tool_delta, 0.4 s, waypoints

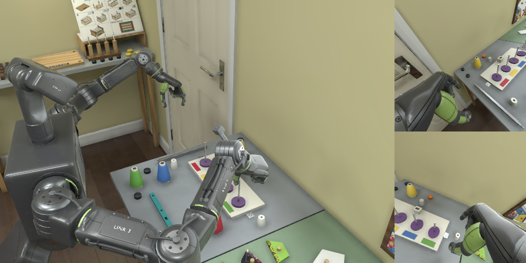R 134 781 916, -12 95 28, 92 0 40, 41, tips 15 9 125, 15 86 126, 6 44 74, -10 40 66, -21 39 59. L -121 782 1407, 5 95 -31, -99 0 -14, 40, tips 15 -9 124, 15 -85 125, 6 -44 74, -10 -40 66, -22 -39 60. Base. Camera 978, -2 55 84, 100 3 0

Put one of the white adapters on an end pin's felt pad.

R494505502500501500501t500500500i500500500m500500500r500500499l500500499 L504494502499499500501t500500500i500500500m500500501r500500500l500499500 B501499499
